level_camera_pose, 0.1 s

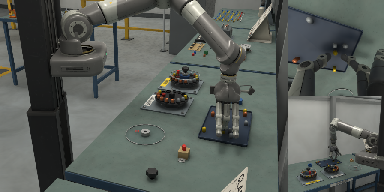R 317 613 1117, 0 100 -5, -14 -5 -99, 29, tips 0 -27 176, 30 122 159, 0 25 178, -30 123 158. Base. Camera 666, 0 41 91, 100 0 0
R579653529500600495486495401029t500500500i500500500m500500500r500500500 B500500500

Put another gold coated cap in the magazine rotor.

R579657529500600495486495401012t500509497i500500499m500487496r500499501
